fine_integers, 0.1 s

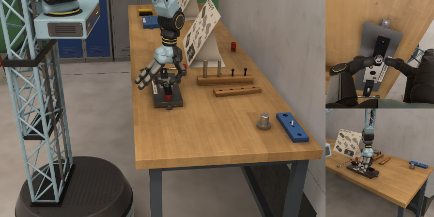R 494 -113 72, -7 -3 -100, -94 -33 8, 24, tips 0 -25 158, 30 121 160, 0 22 160, -30 120 161. Base. Camera 517 -1674 775, -2 88 -47, 100 2 -1
49388,-11318,7203,25133,-17779,-667,2411,0,-2519,15769,3035,12115,16015,0,2223,15987,-3034,12044,16079,0,0,0

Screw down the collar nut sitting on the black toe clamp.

49403,-11293,7218,27098,-14493,-557,2352,0,-2480,15779,3034,12600,15646,0,2244,15986,-3034,12497,15687,0,0,0
